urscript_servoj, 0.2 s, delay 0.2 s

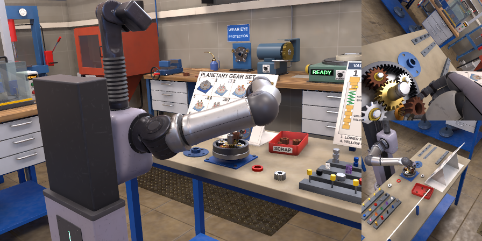R joints 125 61 62 100 -42 -70 -60, 450 -149 890, 0 0 -100, 0 100 0, 16, tips 13 18 105, 13 58 105, 6 37 56, -8 34 50. Torso joints 606. Base. Camera -599 -863 1268, 71 66 -24, 67 -74 -6
servoj([2.1784, 1.0636, 1.0812, 1.7519, -0.7387, -1.2172, -1.0530])
rq_move(203)
set_thumb([0.013, 0.018, 0.105])
set_index([0.013, 0.058, 0.105])
set_middle([0.006, 0.037, 0.056])
set_ring([-0.008, 0.034, 0.050])
set_torso([0.606])
set_base([0.000, 0.000, 0.0000])

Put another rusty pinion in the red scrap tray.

servoj([2.2355, 1.0301, 1.0951, 1.6417, -0.7074, -1.2879, -1.0079])
rq_move(251)
set_thumb([0.014, 0.032, 0.102])
set_index([0.015, 0.045, 0.102])
set_middle([0.006, 0.038, 0.053])
set_ring([-0.008, 0.035, 0.047])
set_base([0.000, 0.000, -0.0001])
